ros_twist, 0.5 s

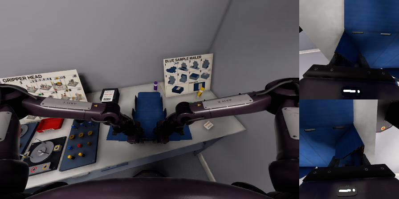R 359 -32 28, 7 38 -92, -100 1 -7, 54. L 357 46 27, 6 -37 -93, 100 0 7, 51. Base. Head 0 49. Camera 135 0 627, 66 0 -76, 0 -100 0

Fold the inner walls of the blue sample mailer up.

right_twist: {linear: {x: -0.024, y: -0.017, z: 0.089}, angular: {x: -0.04, y: 0.01, z: 0.00}}
right_gripper: {position: 0.085}
left_twist: {linear: {x: -0.022, y: 0.016, z: 0.089}, angular: {x: 0.03, y: 0.01, z: 0.00}}
left_gripper: {position: 0.085}
cmd_vel: {linear: {x: 0.000, y: 0.000}, angular: {z: 0.000}}
head: {pan: 0.00, tilt: 0.00}
